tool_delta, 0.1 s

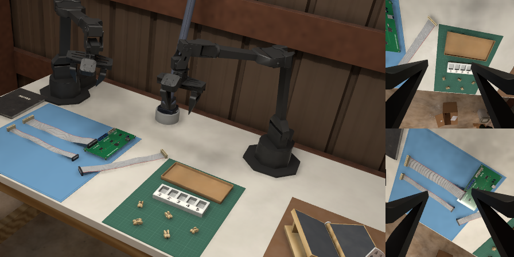R -294 660 1377, -16 97 16, 98 14 12, 66. L 32 643 1216, 2 100 -4, 93 -4 -36, 66. Camera 1692, 6 50 86, 99 -12 0

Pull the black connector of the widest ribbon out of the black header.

R488507516504503486500 L504540487500500500500
